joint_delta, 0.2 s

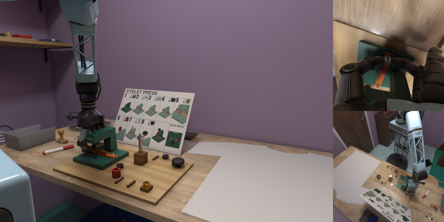R joints -38 66 17 72 -22 45 33, 612 600 43, 0 -1 -100, 88 48 0, 12, tips 0 -20 158, 30 110 169, 0 15 160, -30 101 174. Torso joints 695. Base. Camera 140 -244 405, 73 65 -21, 66 -75 0

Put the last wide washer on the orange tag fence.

R500484499505508510511512t500493500i500510492m500508500r500516490 B500500500
